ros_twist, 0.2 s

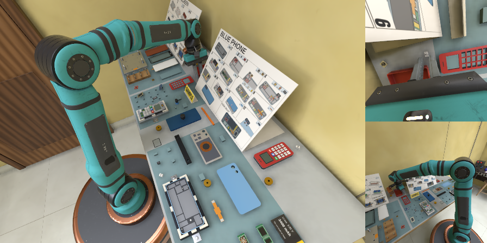R 473 509 34, 10 -24 -97, -92 -40 0, 15. Camera 496 -282 646, -13 62 -77, 99 2 -15

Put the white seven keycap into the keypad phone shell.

twist: {linear: {x: 0.017, y: -0.047, z: -0.042}, angular: {x: 0.00, y: 0.00, z: 0.07}}
gripper: {position: 0.015}
